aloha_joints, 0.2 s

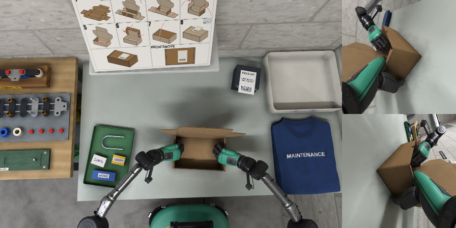R joints 52 50 -37 110 77 -58 -61, 569 -128 19, 54 5 -84, 0 100 6, 17, tips 14 26 124, 17 58 124, 5 58 125, -12 60 121, -28 60 109. L joints 80 50 -68 98 98 -53 -71, 586 97 19, 46 -12 -88, 16 99 -5, 4, tips 17 -39 122, 21 -58 124, 4 -58 124, -12 -61 120, -28 -59 109. Torso joints 155. Base. Camera 510 113 1211, 20 -1 -98, -3 -100 0
[1.400, 0.874, -1.183, 1.707, 1.713, -0.925, -1.232, 0.05, 0.017, -0.039, 0.122, 0.021, -0.058, 0.124, 0.004, -0.058, 0.124, -0.012, -0.061, 0.120, -0.028, -0.059, 0.109, 0.913, 0.872, -0.653, 1.923, 1.341, -1.012, -1.064, 0.18, 0.014, 0.026, 0.124, 0.017, 0.058, 0.124, 0.005, 0.058, 0.125, -0.012, 0.060, 0.121, -0.028, 0.060, 0.109, 0.155, 0.000, 0.000, 0.000]

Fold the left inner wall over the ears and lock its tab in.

[1.366, 0.916, -1.205, 1.765, 1.668, -0.799, -1.264, 0.00, 0.018, -0.055, 0.116, 0.020, -0.049, 0.121, 0.004, -0.055, 0.123, -0.012, -0.062, 0.120, -0.027, -0.058, 0.109, 0.888, 0.874, -0.658, 1.922, 1.322, -0.977, -1.090, 0.32, 0.015, 0.022, 0.124, 0.018, 0.068, 0.125, 0.005, 0.068, 0.125, -0.012, 0.069, 0.121, -0.028, 0.070, 0.109, 0.155, 0.000, 0.000, 0.000]
